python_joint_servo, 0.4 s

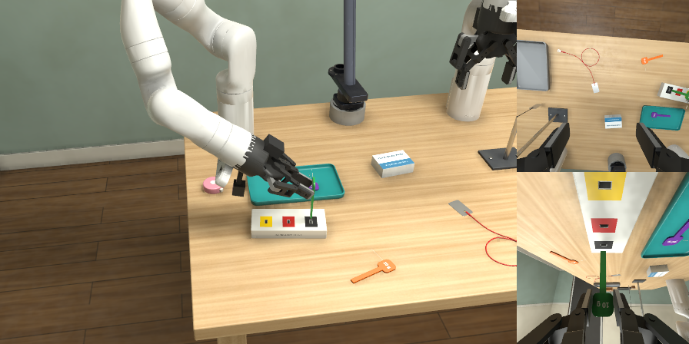R joints -54 46 -34 123 -47 41 -35, 428 -260 128, 18 79 -58, -98 22 0, 29. L joints 66 27 56 76 158 -88 -12, 452 79 335, 0 0 -100, 0 -100 0, 85. Camera 1242 -513 799, -78 16 -60, 21 98 -1
right.servo_j([-0.935, 0.802, -0.601, 2.150, -0.823, 0.710, -0.605])
right.gripper.move(0.029)
left.servo_j([1.157, 0.475, 0.979, 1.332, 2.751, -1.533, -0.218])
left.gripper.move(0.085)

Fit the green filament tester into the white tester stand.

right.servo_j([-0.945, 0.844, -0.601, 2.157, -0.834, 0.689, -0.571])
right.gripper.move(0.000)
left.servo_j([1.157, 0.476, 0.979, 1.330, 2.751, -1.534, -0.218])
